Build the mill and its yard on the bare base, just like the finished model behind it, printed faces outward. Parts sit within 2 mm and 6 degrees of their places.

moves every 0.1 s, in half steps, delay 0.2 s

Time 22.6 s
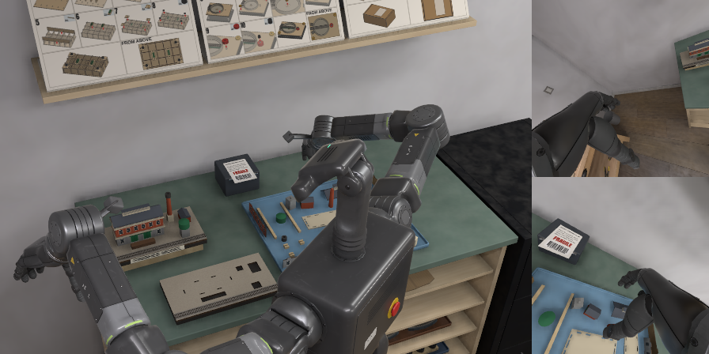C536 R540818700500600500487500599076t515501624i524590625m506594625r490540566l478539560e606739640 L410730491500600500583500444096t515512623i521394624m504394625r487393622l472396602e470710416

R494572498t500511500i500495500m500488500
R497554497499502502500t500504500i500495500m500495500
R499536497t500503500m500495500
R501516498i500498500m500499500
R500504500t501511499i499495499m500494499r500501498l501501498
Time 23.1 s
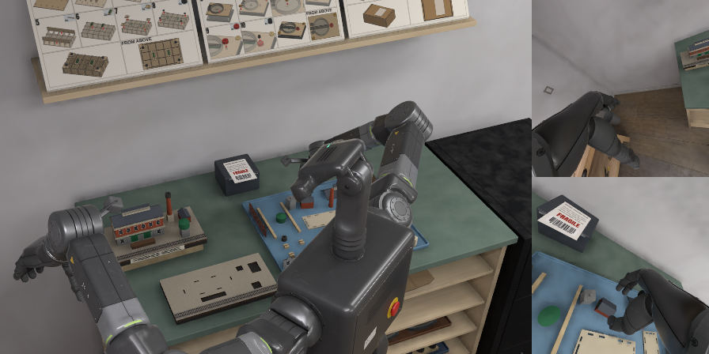C536 R539837700500600499488501599048t515515624i524578626m506579625r490540566l478539560e596740644 L410730491500600500583500444096t515512623i521394624m504394625r487393622l472396602e470710416

Rt499500500i500499500m501499500r500501500l501500500
Rt499500500i500501500r500500501
Rt499496500i501502500r500500501
Rt500499500m500501500
hold
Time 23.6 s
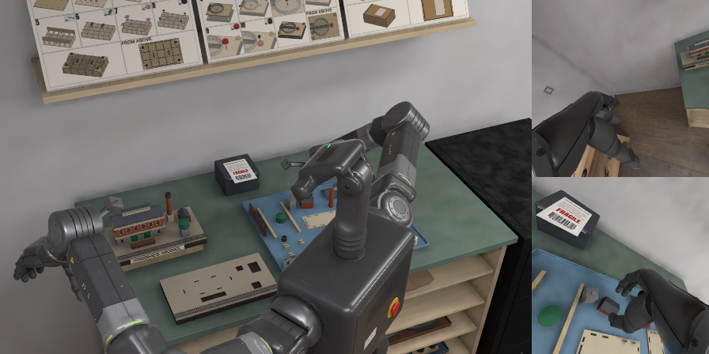C536 R539838700500600500488500599043t515518624i523576625m507576625r490540566l479539559e596741644 L410730491500600500583500444096t515512623i521394624m504394625r487393622l472396602e470710416

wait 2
R501514498
R501530498501500498500
R501538498e466506510
R499534497e464502509
R498524499e476502505
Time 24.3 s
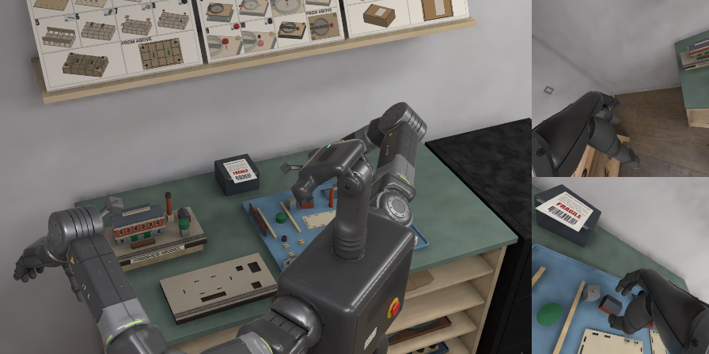C536 R539843699500600500488500599044t515517624i524576625m507577625r490540566l479539560e592742645 L410730491500600500583500444096t515512623i521394624m504394625r487393622l472396602e470710416

R500516500e486502503
R501508498
hold
hold
R500498500
